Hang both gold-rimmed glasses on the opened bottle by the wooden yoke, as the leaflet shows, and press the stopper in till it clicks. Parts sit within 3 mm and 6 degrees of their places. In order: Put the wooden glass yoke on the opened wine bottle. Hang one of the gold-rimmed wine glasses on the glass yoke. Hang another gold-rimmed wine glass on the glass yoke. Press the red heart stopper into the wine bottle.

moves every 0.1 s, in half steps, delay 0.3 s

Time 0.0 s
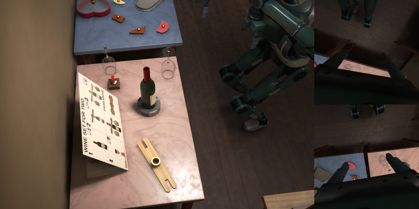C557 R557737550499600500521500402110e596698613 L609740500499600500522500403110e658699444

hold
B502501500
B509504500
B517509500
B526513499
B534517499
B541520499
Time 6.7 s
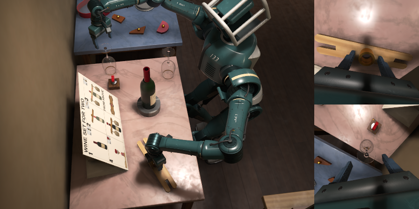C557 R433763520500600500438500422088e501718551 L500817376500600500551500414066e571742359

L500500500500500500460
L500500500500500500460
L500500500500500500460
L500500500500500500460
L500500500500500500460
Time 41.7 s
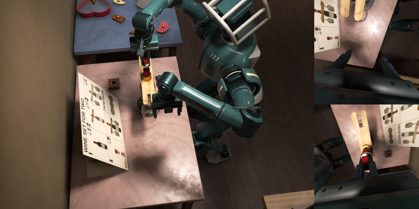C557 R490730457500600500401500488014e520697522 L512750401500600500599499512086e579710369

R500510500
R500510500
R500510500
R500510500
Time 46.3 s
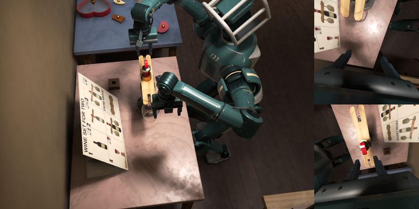C557 R489725465500600500401500488040e519696527 L512750401500600500599500512086e579710369

R485490569e501498558
R488494550
R494498528
R498498510
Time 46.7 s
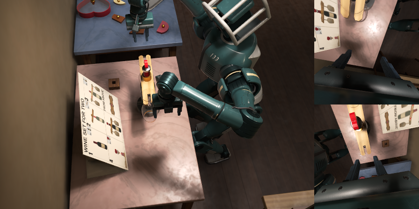C557 R485723484500600500401500488040e519694544 L512750401500600500599500512086e579710369

R499500503
R500500500
hold
hold
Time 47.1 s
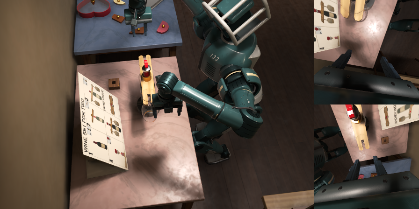C557 R484722490500600500401500488040e519694550 L512750401500600500599499512086e579710369

hold
hold
hold
hold
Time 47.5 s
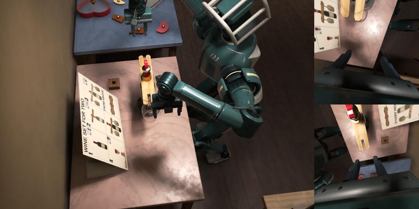C557 R484722490500600500401500488040e519694550 L512750401500600500599499512086e579710369

hold
hold
hold
hold
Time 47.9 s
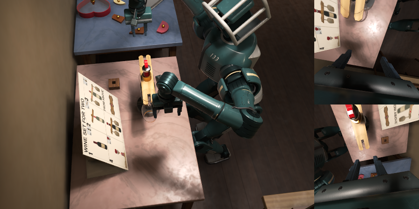C557 R484722490500600500401500488040e519694550 L512750401500600500599499512086e579710369

done
